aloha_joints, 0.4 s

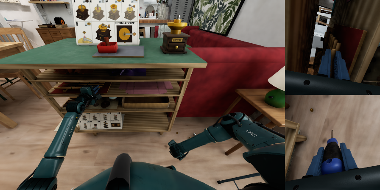R joints 54 38 -126 89 -158 61 -11, 343 -307 259, 30 -36 -88, -92 -36 -16, 32. L joints 25 15 -13 88 -155 27 -93, 678 197 634, 96 -25 -14, -14 1 -99, 9. Torso joints 70. Base. Head -10 40. Camera 113 -15 1007, 75 -13 -64, -17 -98 0
[0.439, 0.268, -0.229, 1.536, -2.714, 0.474, -1.616, 0.08, 0.934, 0.664, -2.192, 1.552, -2.762, 1.073, -0.193, 0.29, 0.070, 0.000, 0.000, 0.000, -0.174, 0.700]

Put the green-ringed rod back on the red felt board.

[0.444, 0.290, -0.246, 1.527, -2.680, 0.460, -1.624, 0.00, 0.935, 0.665, -2.192, 1.553, -2.762, 1.074, -0.193, 0.00, 0.070, 0.000, 0.000, 0.000, -0.173, 0.700]
